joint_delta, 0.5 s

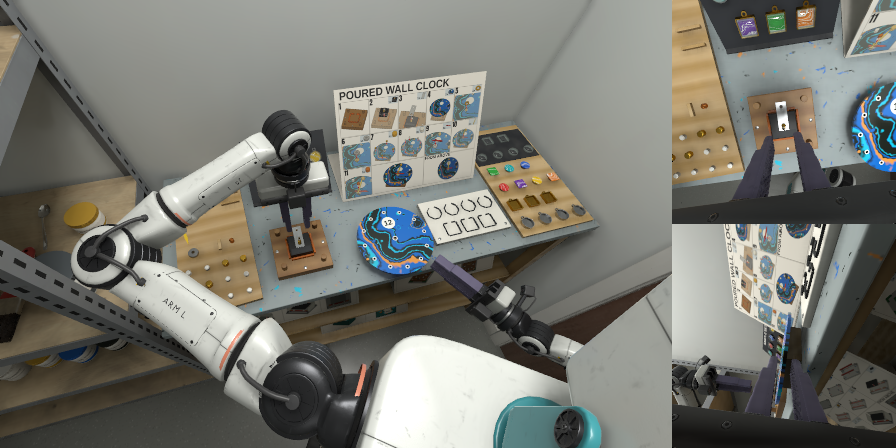R joints 53 42 -98 105 -116 -23 79, 437 59 33, 38 93 0, 0 0 -100, 20. L joints 112 84 -97 117 -81 102 -110, 354 400 137, 0 0 -100, 59 -80 0, 30. Torso joints 344. Base. Camera 23 207 744, 51 16 -85, 36 -93 4

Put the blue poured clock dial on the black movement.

R488453528474531532469480
